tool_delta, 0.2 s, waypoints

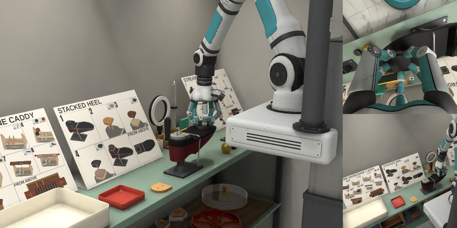R 127 440 1668, 0 100 0, -95 0 31, 42, tips 0 -28 144, 26 -9 145, 16 24 145, -15 27 145, -30 -9 146. Camera 601, 0 24 97, 100 0 0

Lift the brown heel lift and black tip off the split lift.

R500500502500500500485t500515493i479507489m487481489r512480489l523508488
